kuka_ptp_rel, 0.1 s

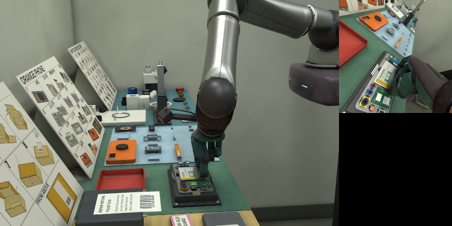R joints -18 76 48 72 112 -94 -13, 475 279 28, 0 -1 -100, 2 -100 1, 17, tips 17 25 106, 17 69 107, 6 43 74, -10 40 66, -21 39 59. Torso joints 720. Base. Camera 590 1148 406, -5 -97 -25, -100 6 -2

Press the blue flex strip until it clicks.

PTP_REL {A1 -0.11, A2 0.37, A3 -0.15, A4 -0.22, A5 -0.14, A6 0.20, A7 0.03}
